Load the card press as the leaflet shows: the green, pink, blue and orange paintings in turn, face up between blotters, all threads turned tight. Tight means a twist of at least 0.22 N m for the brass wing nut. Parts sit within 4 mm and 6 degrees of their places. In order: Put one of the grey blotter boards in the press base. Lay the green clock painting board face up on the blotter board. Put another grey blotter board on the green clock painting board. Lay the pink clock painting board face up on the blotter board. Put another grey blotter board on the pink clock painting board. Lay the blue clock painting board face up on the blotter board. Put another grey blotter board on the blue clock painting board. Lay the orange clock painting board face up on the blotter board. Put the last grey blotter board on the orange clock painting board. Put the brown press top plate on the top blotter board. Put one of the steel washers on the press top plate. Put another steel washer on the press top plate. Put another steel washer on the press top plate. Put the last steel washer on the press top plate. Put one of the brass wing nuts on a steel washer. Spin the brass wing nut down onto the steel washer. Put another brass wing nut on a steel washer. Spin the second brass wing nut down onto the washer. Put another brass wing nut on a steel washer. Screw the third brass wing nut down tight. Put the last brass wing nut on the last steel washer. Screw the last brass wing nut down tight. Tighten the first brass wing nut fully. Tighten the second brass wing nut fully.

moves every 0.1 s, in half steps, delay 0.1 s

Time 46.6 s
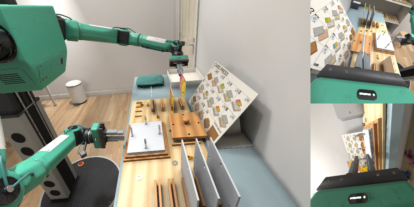C531 R455618385600509504491600499030e402582297 L530584462500551414400493496001e444540542

R510410503501500494500e517476486 L470472413497500552500
R514406503501500492500e517478492 L464486418496500560500
R518410504501500490500e519480494 L459494422496500564500
R518420506501500488500e518484496 L455500421498500566500
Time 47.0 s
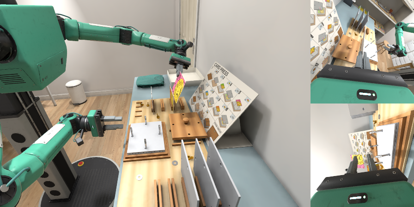C531 R458600386600505504495600499030e405577294 L523581445479545413412453496001e451539530

R514438505499500490500e516490500 L451508421498500566500
R508458503e512492501 L449512421496500564500
R504478502500500496500 L443518422496500564500
L437520422498500566500
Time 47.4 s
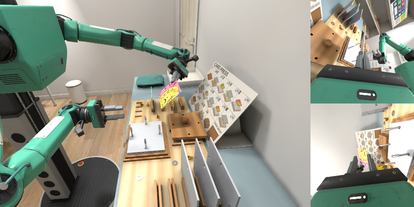C531 R461591387600500504500600499030e407576294 L515583430463531412439421498001e453543521

L431522423498500566500
L429524425496500562500
L436522438497500552500
L446516451498500542500
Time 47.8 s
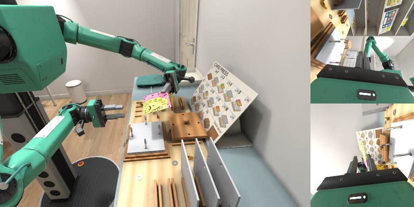C531 R461590387600499504501600500030e408575294 L499589412453507412486401499001e452556511

L465510471500500526500e493518485
L479504486499500512500
L492498497500500504500
L496500500
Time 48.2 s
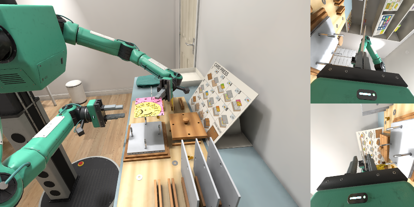C531 R461590387600499504501600500030e408575294 L495591408453501412498400500001e451558510

hold
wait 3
L498498504
L495498506
hold
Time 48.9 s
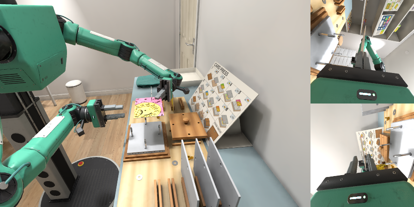C531 R461590387600499504501600500030e408575294 L495591408453501412499400499001e451558509

hold
hold
R506498501
R516498502
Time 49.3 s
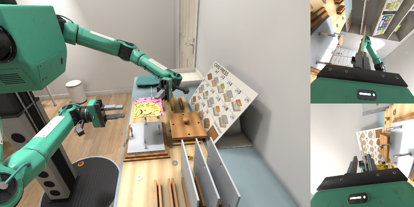C531 R461590387600499504501600500030e408575294 L494591408453501412499400499001e451558510

R534498503500502500500
R548500507
R552498505
R546500504
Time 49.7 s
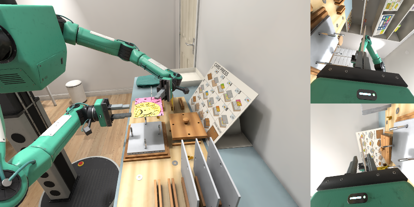C531 R471591387600499503501600500030e411574295 L494591408453501412499400499001e451558510

R530498503e520492506
R514498503500500500470
R504498502
hold
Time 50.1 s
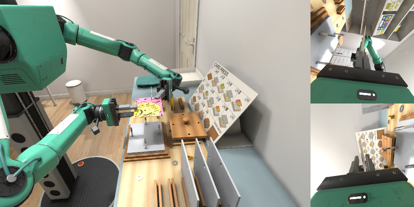C531 R475591387600499503501600500011e413574296 L494591408453501412499400499001e451559510

L498498502
L498498502500500500529
hold
hold
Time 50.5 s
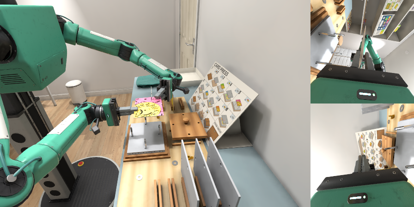C531 R475591387600499503501600500001e413574296 L495591408453501412499400499027e451558510

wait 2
L498498502
L499498506
R496502502 L504498516
R496506502 L509498529500500496540
R494518501 L509502537502502484540
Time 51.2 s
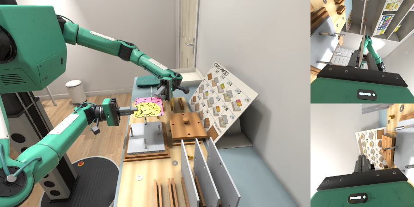C531 R475591387600499503501600500001e413574296 L495591409453501412499400499030e451558510

R490530501 L500504538505504472540
R486546499500498500500 L489506531508506457519
R484556498 L478508524509508445500
R482562498500498500500e491514507 L472510519510508439500
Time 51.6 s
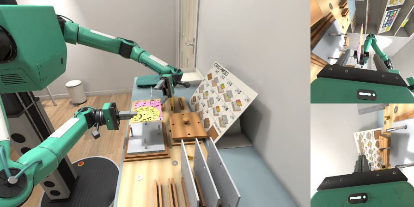C531 R474597387600500503500600500001e411576296 L496592416452513413480402496075e451555516

R482562498e493512507 L472512517512508437500
R486552499500498500500e493512507 L474512518512508435500
R488542499e493510505 L474512516512510435500
R490528499500498502500e496508504 L474510516512510435500
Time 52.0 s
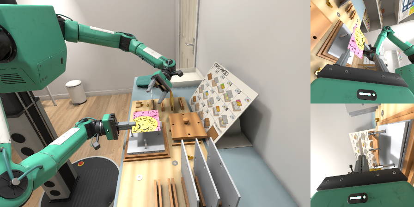C531 R471610387600499505501600500001e409579298 L491595420460541418438422492075e449547528

R494514499 L476508516512510435500e492452543
L476508518512508435500e490448543
L478508518512508437500e490448537
L480506516511508443500
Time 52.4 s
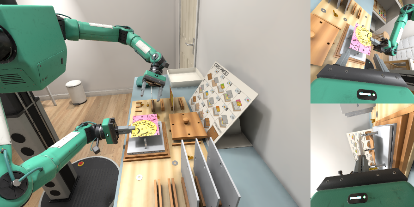C531 R470614386600500506500600500001e408580298 L486597423480563425408461492075e447536538

L483504512509508451500
L487502507507506465500
L491500505504502478500
L496498504501500490500
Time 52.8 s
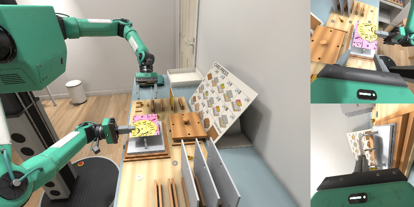C531 R470614387600500506500600500001e408580298 L483599426500571430400496495075e446527543

hold
R498500502
hold
hold
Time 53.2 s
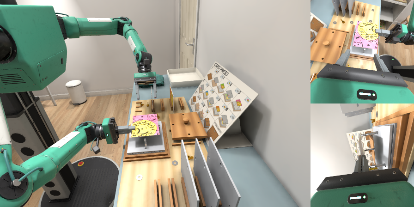C531 R470614387600500506500600500001e408580298 L482598426504572430400501495075e446525544

hold
L496500498
hold
hold
hold
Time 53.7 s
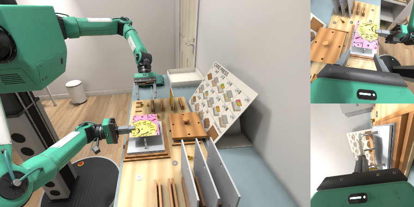C531 R470614387600500506500600500001e408580298 L482599426503572430400500496075e446525543

R498498500
R498500500
R498506498
R496512498
R496518498
R496524500498500502500
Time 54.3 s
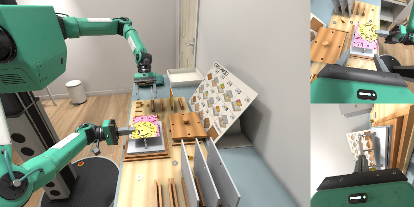C531 R470617386600500506500600500001e407581299 L482599426503572430400500495075e446525543

R498530500499502508500
R498530500499502514500
R498524500498500516500
R498518500498498516500 L498498500
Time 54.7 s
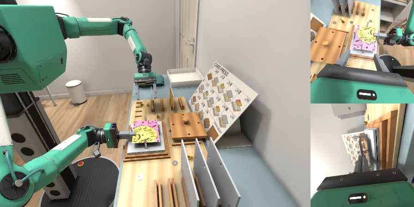C531 R470623386600507505493600499001e407582299 L482599426503572430400500495075e446525543

R498510500501500512500
R500504500501500506512
R498502502500500502500
hold
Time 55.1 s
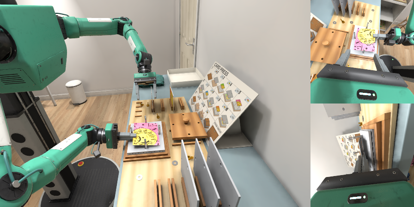C531 R470625386599514505486599499011e407581299 L482599426503572430400500495075e446525543

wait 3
R496498500
R486498499e504498500
R476496500
R468490501
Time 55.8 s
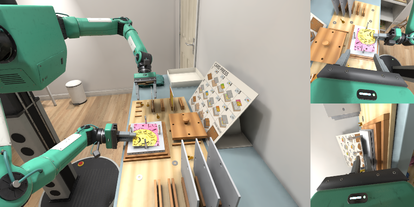C531 R469625386599515505485599499013e407581299 L482599426503572430400500495075e446525543

R464482499
R470462499500502498500
R484440496500502496519
R509430489500502502500e510468479
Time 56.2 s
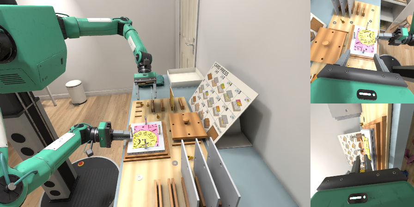C531 R462621386599514505486599499013e405581297 L482599426503572430400500496075e446525543

R534430479499502510500e521452470
R555442467498500518500e522438462
R568458456498500526500e518428456
R575466449499500530500e516420455
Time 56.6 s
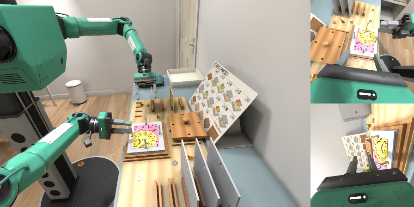C531 R470607380597523504477597498032e408568289 L482599426503572430400500495075e446525543

R573468447499500532500e514420459
R570468444499500534500e512420463
R568468444499500534500e509424469
R563466446499500534500e508428475
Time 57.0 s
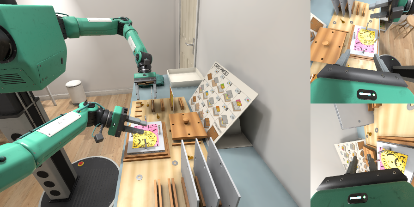C531 R484601370590543503457590498032e410555282 L482599426503572430400500496075e446525543

R559464447499500534500e510432481
R557462445499500534500
R553460445499500534500
R551456445497500534500
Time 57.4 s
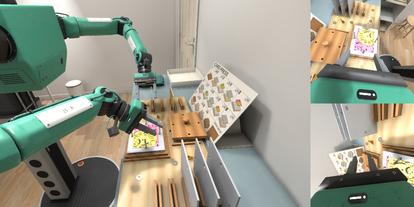C531 R499593357575566502434575497032e412538277 L482599426503572430400500495075e446525543

R547456446497500534500
R542466440498500538500
R534478435500502542500
R527496426497502548500
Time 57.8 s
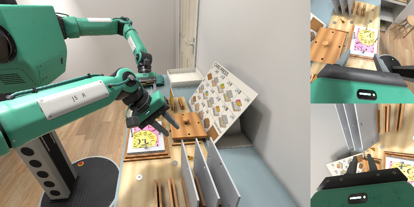C531 R508586346559581501419559496032e414531277 L482599426503572430400500495075e446525543

R524512420497500552500
R520522418497500552500
R516524421497500550500
R510518435498500542500
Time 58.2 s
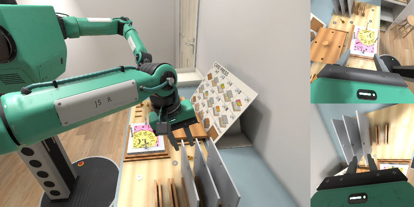C531 R514588327522598500402522496032e423529282 L482599426504572430400500495075e446525543

R507512452499500532500
R500506474498502518500
R499502490497502508500
R498498498498500502500
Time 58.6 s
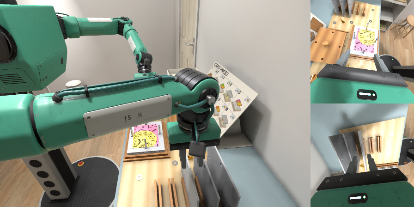C531 R516591318502600500400502497032e428529286 L482599426503572430400500496075e446525543

hold
R498498502
hold
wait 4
R496496504
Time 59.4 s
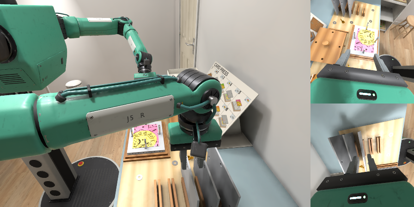C531 R516591317501600500400501497032e428529286 L482599426503572430400500495075e446525543

hold
R498496502
hold
R498502502
R498508502e506498505
